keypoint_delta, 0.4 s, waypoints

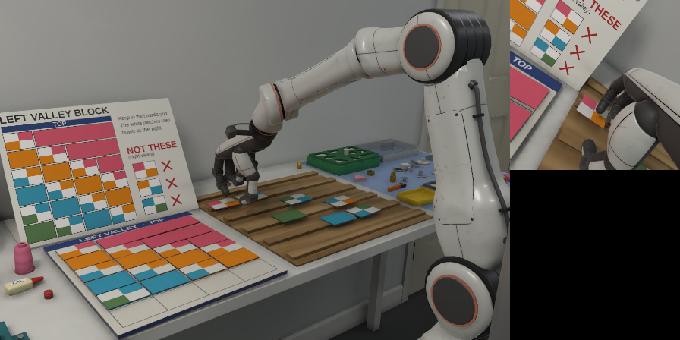R -42 434 1159, 0 100 0, -60 0 80, 34, tips 22 28 161, 22 105 162, 9 61 105, -14 57 94, -30 55 84. Base. Camera 479, 1 30 96, 100 -2 0

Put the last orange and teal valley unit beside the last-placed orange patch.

R542510598504499493500501501t499499500i500499500m500500499r500500499l500500500 B500500500
